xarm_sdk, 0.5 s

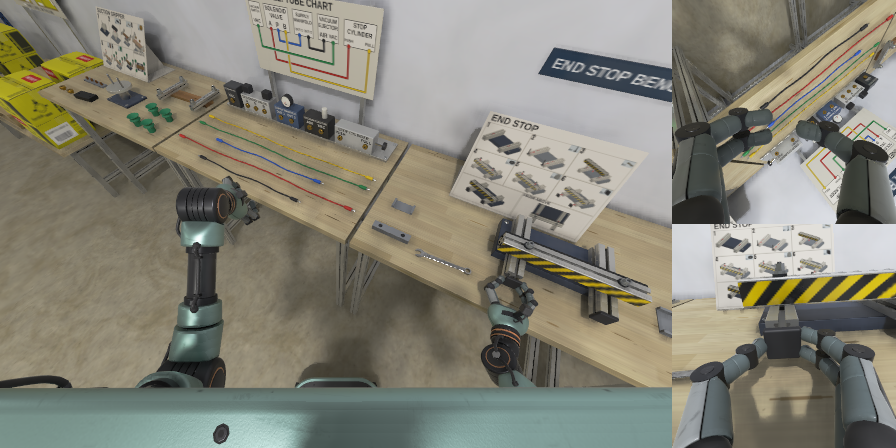R 398 -486 900, 86 -50 -12, -50 -86 0, 34, tips 0 -27 145, 12 24 146, -12 24 146. L 592 249 1037, 70 2 -72, 61 50 61, 23, tips 0 21 130, 12 -19 131, -12 -19 130. Base. Head 0 54. Camera 125 -1 1572, 58 0 -81, 0 -100 0
right.set_servo_cartesian([398.0, -485.8, 900.0, -178.2, -82.9, -32.1])
right.set_gripper_position(227)
right.move_thumb(0.0, -26.6, 144.8)
right.move_index(11.5, 24.1, 146.3)
right.move_middle(-11.5, 24.2, 146.4)
left.set_servo_cartesian([592.2, 249.5, 1037.4, 139.7, 19.6, 113.3])
left.set_gripper_position(152)
left.move_thumb(0.0, 20.5, 129.6)
left.move_index(11.5, -19.1, 130.7)
left.move_middle(-11.5, -19.1, 130.3)
base.move(0.0, 0.0, 0.0)
head.move(-0.1, 54.3)

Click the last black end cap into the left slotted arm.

right.set_servo_cartesian([406.6, -490.8, 899.9, -177.8, -82.9, -32.5])
right.set_gripper_position(127)
right.move_thumb(0.0, 1.1, 133.6)
right.move_index(11.5, 3.0, 139.1)
right.move_middle(-11.5, 3.3, 138.6)
left.set_servo_cartesian([592.2, 249.6, 1037.3, 139.7, 19.6, 113.3])
left.move_thumb(0.0, 20.9, 129.6)
left.move_index(11.5, -19.2, 130.6)
left.move_middle(-11.5, -19.2, 130.2)
base.move(0.1, 0.1, 0.0)
head.move(-0.2, 54.3)
